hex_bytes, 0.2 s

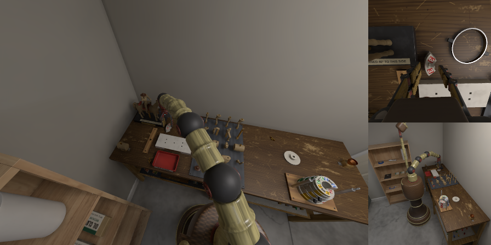R -133 873 652, 0 100 0, 98 0 -21, 53. Base. Head 16 52. Camera 1765, 0 79 61, 100 0 0

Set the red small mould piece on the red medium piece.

8037FA8CD7FD80A806D5F800800800800800
